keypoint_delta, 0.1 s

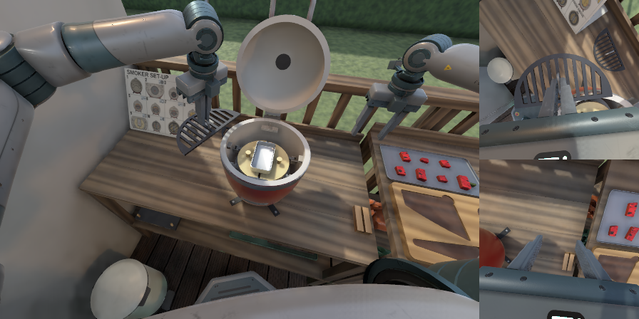R 438 462 470, 0 100 -1, 97 0 -26, 73. L -113 391 461, -16 98 13, 66 1 75, 6. Base. Head -9 52. Camera 722, 0 79 61, 100 0 0

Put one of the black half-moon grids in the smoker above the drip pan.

R506503503501501502501500502 L581488476484499487502499491 B500500500 E501500
